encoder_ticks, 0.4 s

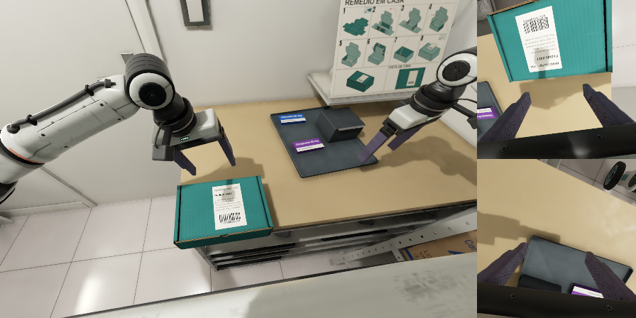R joints 70 78 -70 95 84 -88 2, 436 -480 936, 6 -1 -100, -25 97 -3, 112. L joints 72 26 -69 107 76 -92 75, 434 20 963, 9 -24 -97, 3 97 -24, 100. Torso joints 390. Base. Head -8 52. Camera 144 -11 1352, 61 -9 -79, -14 -99 0
2840,2940,1253,3134,3008,1051,2071,112,2864,2341,1262,3268,2910,1005,2906,100,390,0,0,2048,1957,2640

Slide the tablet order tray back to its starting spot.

2923,2809,1249,2918,2936,947,1599,112,2849,2522,1337,3420,2996,972,2889,100,391,0,0,2048,1955,2640
